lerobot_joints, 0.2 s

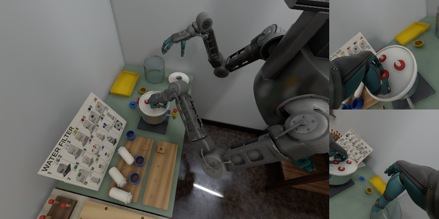R joints 20 17 5 131 33 -99 -3, 509 -244 1114, 24 9 -97, 91 33 25, 96, tips 15 -12 123, 21 106 124, 4 106 125, -13 107 122. L joints 33 14 -45 104 8 -91 46, 544 34 945, 0 0 -100, -100 2 0, 14, tips 17 -26 106, 17 -66 107, 7 -44 69, -10 -40 62. Torso joints 392. Base. Camera 434 517 1638, 8 -56 -82, -98 -19 3
{"right_j1.pos": 20.3, "right_j2.pos": 16.6, "right_j3.pos": 5.3, "right_j4.pos": 130.7, "right_j5.pos": 33.3, "right_j6.pos": -98.5, "right_j7.pos": -3.2, "right_grip.pos": 100, "right_thumb_x.pos": 15.1, "right_thumb_y.pos": -12.2, "right_thumb_z.pos": 123.0, "right_index_x.pos": 21.1, "right_index_y.pos": 105.7, "right_index_z.pos": 124.2, "right_middle_x.pos": 4.0, "right_middle_y.pos": 106.3, "right_middle_z.pos": 125.3, "right_ring_x.pos": -12.5, "right_ring_y.pos": 106.7, "right_ring_z.pos": 121.6, "left_j1.pos": 33.2, "left_j2.pos": 13.9, "left_j3.pos": -45.3, "left_j4.pos": 104.4, "left_j5.pos": 7.7, "left_j6.pos": -91.4, "left_j7.pos": 46.0, "left_grip.pos": 15, "left_thumb_x.pos": 17.5, "left_thumb_y.pos": -25.6, "left_thumb_z.pos": 106.4, "left_index_x.pos": 17.4, "left_index_y.pos": -66.2, "left_index_z.pos": 107.4, "left_middle_x.pos": 6.6, "left_middle_y.pos": -43.6, "left_middle_z.pos": 69.3, "left_ring_x.pos": -9.8, "left_ring_y.pos": -40.2, "left_ring_z.pos": 61.6, "t1.pos": 391.9, "forward.pos": 0.0, "left.pos": 0.0, "turn_left.pos": 0.0}

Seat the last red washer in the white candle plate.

{"right_j1.pos": 20.3, "right_j2.pos": 16.6, "right_j3.pos": 5.3, "right_j4.pos": 130.7, "right_j5.pos": 33.3, "right_j6.pos": -98.5, "right_j7.pos": -3.2, "right_grip.pos": 100, "right_thumb_x.pos": 14.9, "right_thumb_y.pos": -12.0, "right_thumb_z.pos": 123.1, "right_index_x.pos": 21.1, "right_index_y.pos": 105.6, "right_index_z.pos": 124.3, "right_middle_x.pos": 3.9, "right_middle_y.pos": 106.3, "right_middle_z.pos": 125.3, "right_ring_x.pos": -12.6, "right_ring_y.pos": 106.7, "right_ring_z.pos": 121.6, "left_j1.pos": 33.6, "left_j2.pos": 13.8, "left_j3.pos": -45.1, "left_j4.pos": 104.5, "left_j5.pos": 8.0, "left_j6.pos": -92.1, "left_j7.pos": 45.9, "left_grip.pos": 12, "left_thumb_x.pos": 17.2, "left_thumb_y.pos": -27.0, "left_thumb_z.pos": 105.6, "left_index_x.pos": 17.9, "left_index_y.pos": -62.9, "left_index_z.pos": 106.7, "left_middle_x.pos": 6.6, "left_middle_y.pos": -43.6, "left_middle_z.pos": 68.8, "left_ring_x.pos": -9.8, "left_ring_y.pos": -40.7, "left_ring_z.pos": 61.0, "t1.pos": 391.8, "forward.pos": 0.0, "left.pos": 0.0, "turn_left.pos": 0.0}
